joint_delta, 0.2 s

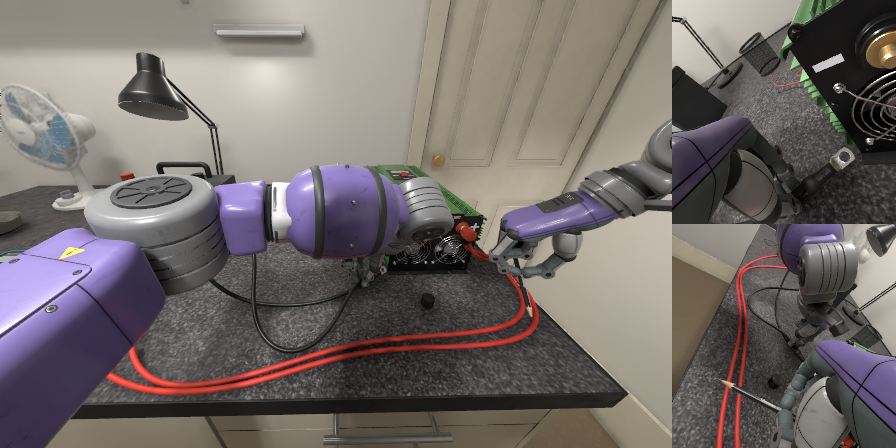R joints 124 74 -73 102 118 -80 -41, 469 -280 113, 0 -1 -100, 34 94 -1, 0, tips 18 38 106, 19 53 108, 6 45 63, -10 44 55. L joints 129 0 -95 79 65 -105 110, 560 -51 27, -4 7 -100, -81 -59 0, 3, tips 16 -33 125, 24 -52 125, 6 -48 124, -10 -41 59. Torso joints 344. Base. Head 0 29. Camera 201 0 351, 88 0 -48, 0 -100 0

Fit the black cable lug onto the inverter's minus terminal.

Rt502511495i503487489m500500501r500500500 L508504507506506490497497t504461481i495517492m498515491r500499498 B500500500
